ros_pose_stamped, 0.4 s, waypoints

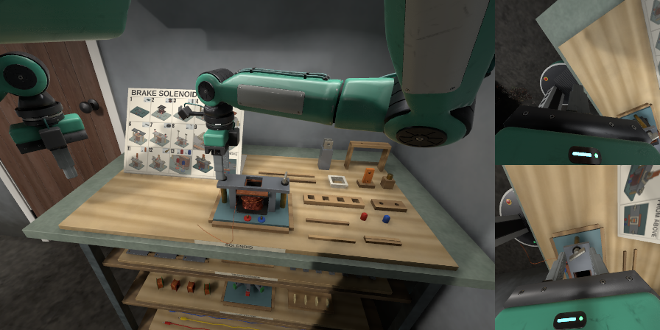R 442 -143 139, 1 0 -100, 98 -18 1, 46. L 378 194 177, 1 -1 -100, 64 -77 1, 0. Base. Camera -66 -195 448, 86 -2 -50, -3 -100 0
right_pose: {position: {x: 0.4416, y: -0.1433, z: 0.1391}, orientation: {x: 0.768, y: 0.641, z: 0.004, w: 0.002}}
right_gripper: {position: 0.0458}
left_pose: {position: {x: 0.3776, y: 0.1943, z: 0.1768}, orientation: {x: 0.941, y: 0.338, z: 0.002, w: 0.004}}
left_gripper: {position: 0.0000}
base: {forward: 0.0000, left: 0.0000, turn_left: 0.000}

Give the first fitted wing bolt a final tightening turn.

right_pose: {position: {x: 0.4385, y: -0.1616, z: 0.1670}, orientation: {x: 0.689, y: 0.725, z: 0.004, w: 0.002}}
right_gripper: {position: 0.0428}
left_pose: {position: {x: 0.3774, y: 0.1944, z: 0.1769}, orientation: {x: 0.941, y: 0.338, z: 0.003, w: 0.003}}
base: {forward: 0.0000, left: -0.0001, turn_left: 0.000}
